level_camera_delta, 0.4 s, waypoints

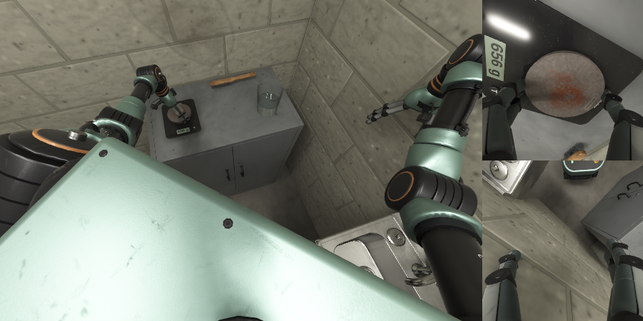R 492 479 358, 0 100 0, -88 0 47, 126, tips 0 -75 146, 12 74 147, -12 74 147. L -305 706 615, 16 98 11, -62 1 79, 109, tips 0 66 146, 12 -60 146, -12 -59 147. Camera 1641, 0 90 44, 100 0 0

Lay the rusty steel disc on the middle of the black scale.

R500500500 L500503500501500501513t500507500i500489500m500490500
